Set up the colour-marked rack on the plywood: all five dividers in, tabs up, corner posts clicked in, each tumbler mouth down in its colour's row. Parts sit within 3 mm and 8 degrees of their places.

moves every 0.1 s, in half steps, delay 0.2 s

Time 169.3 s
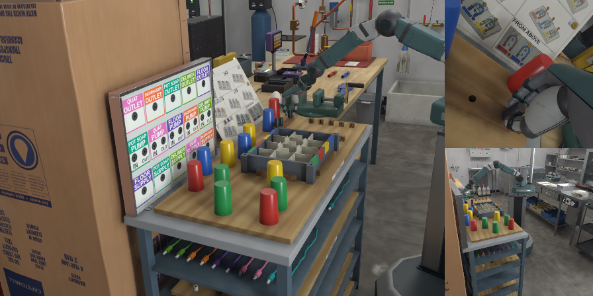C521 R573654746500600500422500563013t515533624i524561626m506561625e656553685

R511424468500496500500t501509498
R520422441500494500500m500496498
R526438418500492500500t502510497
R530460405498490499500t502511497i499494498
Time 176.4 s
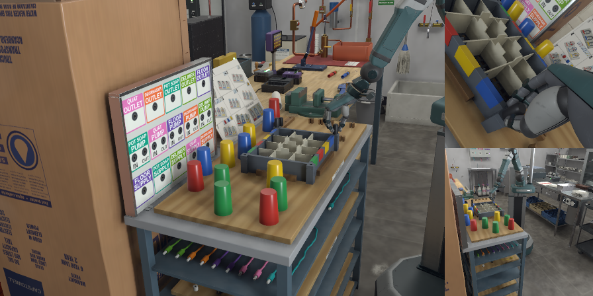C521 R603642653500600500401499517011t515534624i524560625m506559624e678515644

Rt500496499i500505500m500506500
R500504500t500494500i500507500m500508501
Rt501495500i500504500m500504501
Rt501498500i500501500
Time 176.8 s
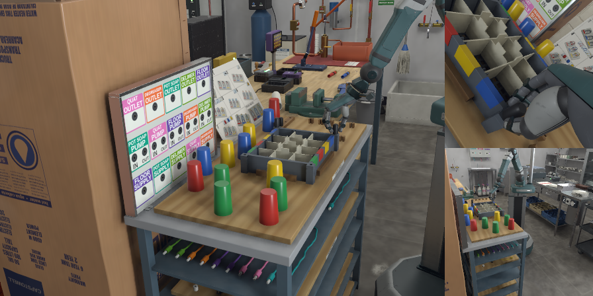C521 R602643653500600500401500517019t514530624i524564625m506564624e678516644

R500496500
R499472502
R494446511500504500500t500498500i500502500m500502500
R477438537497512501500
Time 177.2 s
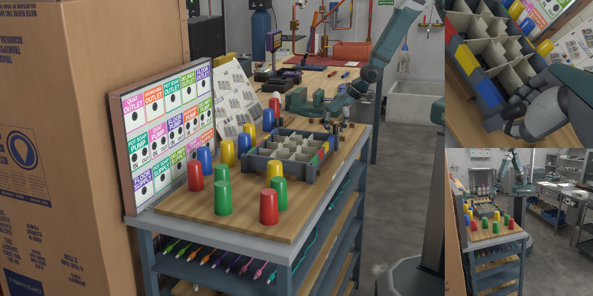C521 R602642653500600500401500517025t515527624i524567625m506567625e680515644

R459446564493522502500
R445466583493528502500
R442484592492528504500
R443494595492528504500
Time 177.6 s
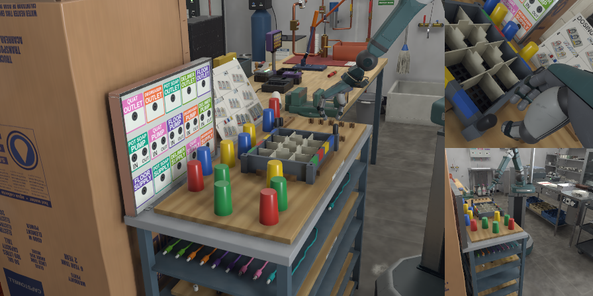C521 R596630663499600497404500528029t515525624i524569625m506569625e683513646

R442498597492528504500
R440502598494526506500
R442502597494526506500
R442502597494524506500
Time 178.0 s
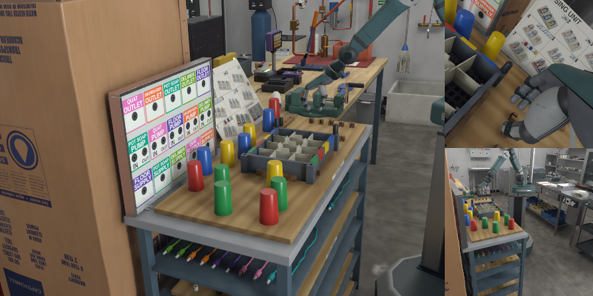C521 R583629682495600491412500547029t515525624i524569625m506569625e674519654

R443504595494522506500
R443514595494522506500
R445526593494522506500
R450546585494518506500
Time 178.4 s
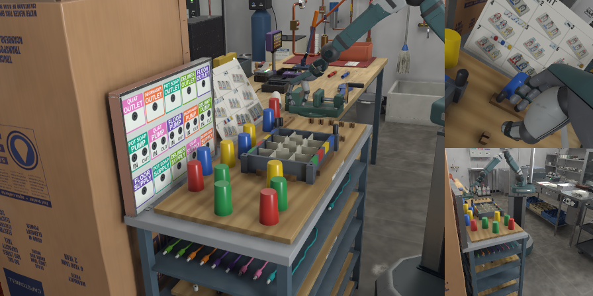C521 R570629702490599487422500562029t515525624i524569625m506569625e664529663

R457562570496516505500
R473566544499510504500
R489560521
R497536508501502503500
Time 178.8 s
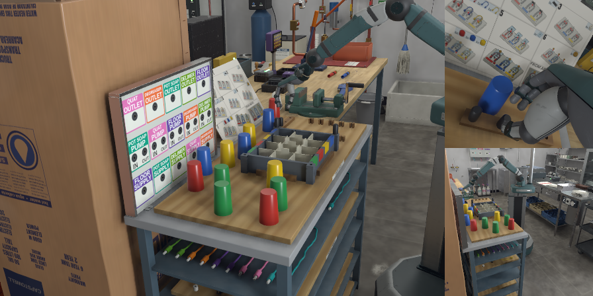C521 R560640718485598484430501572029t515525624i524569625m506569625e655542672

hold
hold
R502500501500500500500
R500504500
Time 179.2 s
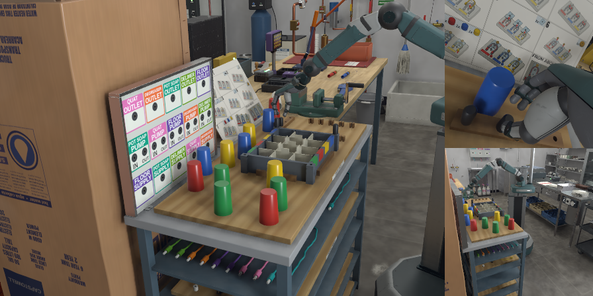C521 R559646720484597485431500573029t515525624i524569625m506569625e653545673

R500518500
R503534499
R503542499
R500540500
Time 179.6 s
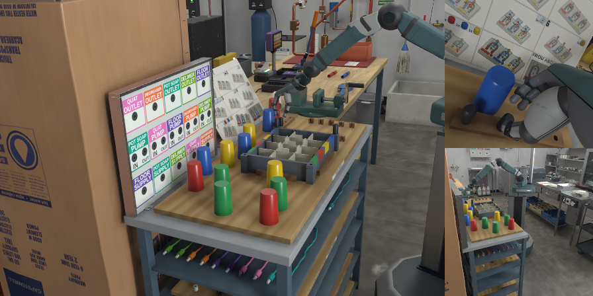C521 R559647720484597485431500573029t515525624i524569625m506569625e653546674

R500522500
R500508500
hold
Rt500505500i500495500m500495500
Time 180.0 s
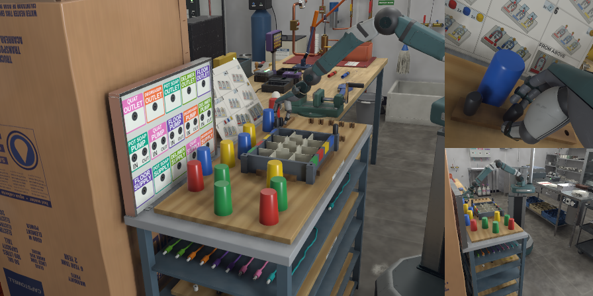C521 R560655720484597485431500573029t515525624i524569625m506569625e651550675

hold
Ri500495500m500495500
Rt500503500i500495500m500495500
Rt500503500i500495500m500495500
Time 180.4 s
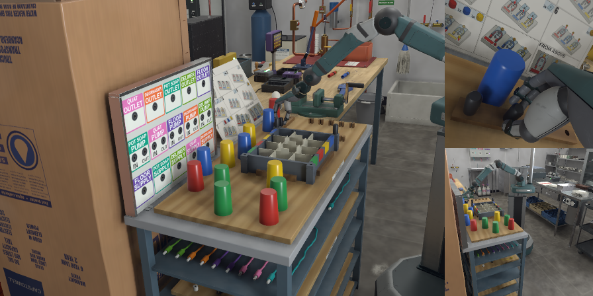C521 R559655720484597485431500573021t515529624i524565625m506564625e651550675

Rt500503500i500495500m500495500
Rt500499500i500494500m501500500
Rt500502499i500499499m500499499
Rt501507498i499498499m500497498
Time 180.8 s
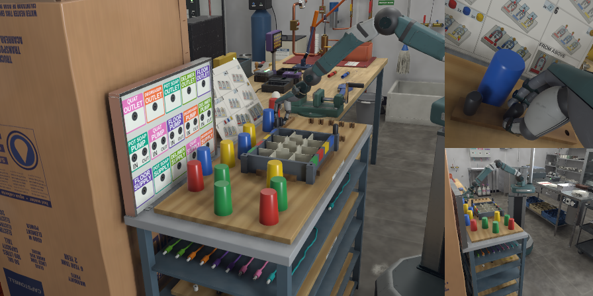C521 R560655720484597485431500573015t515530624i524560626m506560626e651550675

Rt501510498
R500494500t501508498
R500470500i499496499m500496499
R501440498
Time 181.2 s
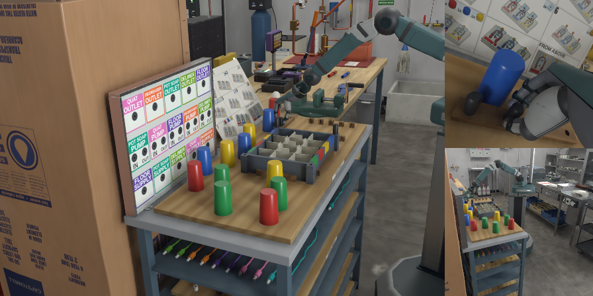C521 R560655720484597485431500573013t515532624i524560626m506560625e651550675

R501414498
R501402490
R502424456500494500500
R505456417501488498500t500508498
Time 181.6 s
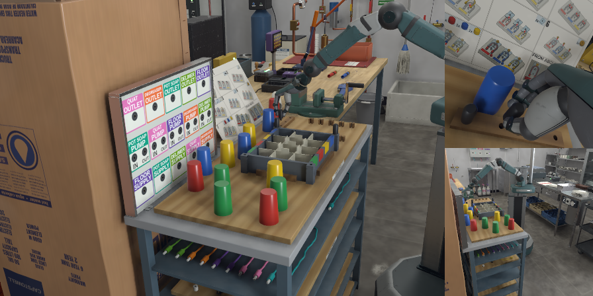C521 R560644720483597485431500573013t515531624i524559626m506560625e654544673

R505482396501484498500
R505494390498484499500t501509498i499495498m500495498
R505498390498484499500
R506500388500482500500
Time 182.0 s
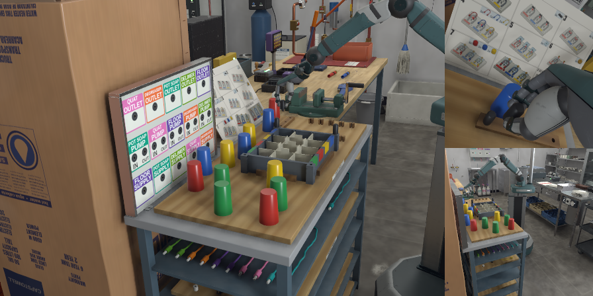C521 R560632705485598484426500567013t515531624i524559626m506560625e659534665

R504500387500482500500
R504500387498482499500
R504500387498482499500
R507502386500480500500
